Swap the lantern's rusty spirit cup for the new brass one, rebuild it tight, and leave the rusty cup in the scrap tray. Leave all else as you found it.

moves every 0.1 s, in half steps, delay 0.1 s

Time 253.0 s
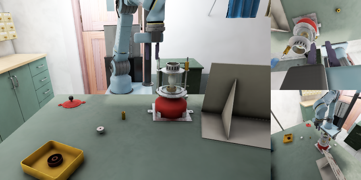C523 R516542416500600500400500505024e490483494

R433600488
R437598489e495508481
R437600489
R437602487
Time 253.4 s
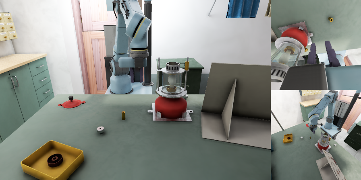C523 R501564413500600500400500505024e487484490

R437598487
R449586491
R465568494
R482550497
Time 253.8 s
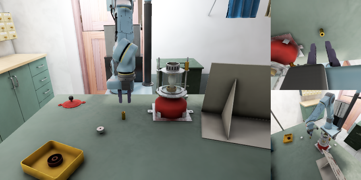C523 R489584411500600500400500505024e485488482

R494526499
R500508500
R500502500
hold
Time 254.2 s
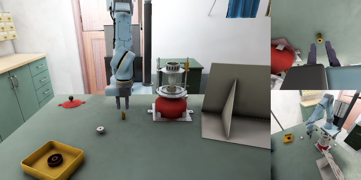C523 R487589411500600500400500505024e484491478

hold
R500508500
R500518500
R498530500
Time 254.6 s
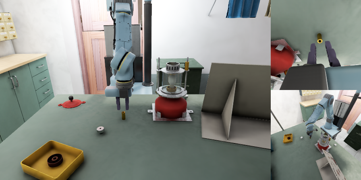C523 R487591411500600500400500505024e484491478

R496538499
R496534501
R496522501
R496510501
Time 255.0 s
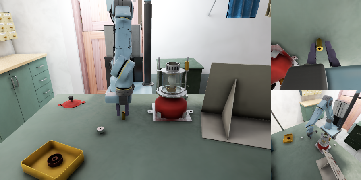C523 R487598411500600500400500505024e485493474

R498504500
hold
R500500500500500500476
hold
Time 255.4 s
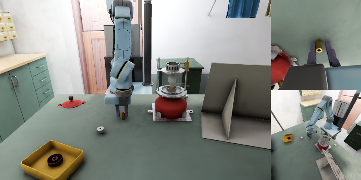C523 R486599411500600500400500505024e485494474

hold
hold
hold
hold
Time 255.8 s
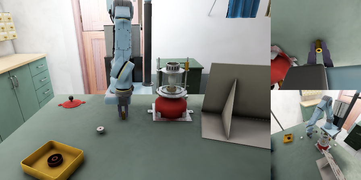C523 R486599411500600500400500505014e484494474

hold
hold
R500488500
R502472500
R511446504
